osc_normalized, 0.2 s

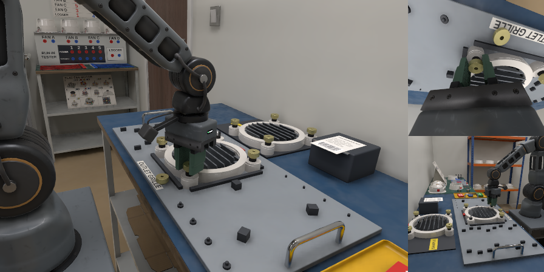R 365 13 862, -1 1 -100, -43 90 1, 26. Base. Camera 132 -475 1129, 45 82 -35, 88 -47 3

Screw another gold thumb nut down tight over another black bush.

[0.000, 0.000, -0.002, -0.005, 0.005, -0.220, 0.12, 0.000, 0.000, 0.000]
